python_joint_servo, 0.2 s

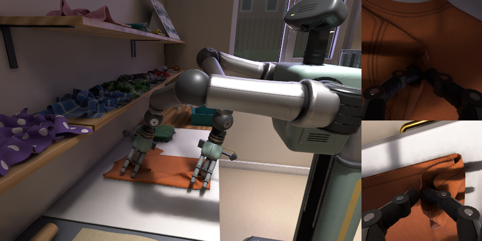R joints 107 -1 -112 121 -67 -10 129, 386 42 796, 24 5 -97, 16 98 9, 2, tips 0 -12 143, 23 93 137, 0 8 145, -23 91 138. L joints 97 5 -115 71 -58 -5 -111, 689 1 789, 38 -4 -92, 0 -100 5, 4, tips 0 13 144, 23 -90 138, 0 -9 145, -23 -90 139. Torso joints 624. Base. Camera 364 789 1268, 15 -93 -32, -99 -17 2
right.servo_j([1.863, -0.010, -1.956, 2.109, -1.171, -0.175, 2.252])
right.gripper.move(0.002)
right.move_thumb(0.000, -0.012, 0.143)
right.move_index(0.023, 0.093, 0.137)
right.move_middle(0.000, 0.008, 0.145)
right.move_ring(-0.023, 0.091, 0.138)
left.servo_j([1.700, 0.082, -2.015, 1.232, -1.005, -0.089, -1.940])
left.gripper.move(0.004)
left.move_thumb(0.000, 0.013, 0.144)
left.move_index(0.023, -0.090, 0.138)
left.move_middle(0.000, -0.009, 0.145)
left.move_ring(-0.023, -0.090, 0.139)
torso.move(0.624)
base.move(0.000, 0.000, 0.000)

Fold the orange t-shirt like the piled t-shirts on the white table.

right.servo_j([1.864, -0.006, -1.957, 2.118, -1.172, -0.178, 2.256])
right.gripper.move(0.043)
right.move_thumb(0.000, -0.032, 0.145)
right.move_index(0.023, 0.100, 0.132)
right.move_middle(0.000, 0.030, 0.147)
right.move_ring(-0.023, 0.101, 0.130)
left.servo_j([1.700, 0.073, -2.014, 1.220, -1.008, -0.084, -1.942])
left.gripper.move(0.042)
left.move_thumb(0.000, 0.031, 0.145)
left.move_index(0.023, -0.102, 0.129)
left.move_middle(0.000, -0.030, 0.146)
left.move_ring(-0.023, -0.103, 0.129)
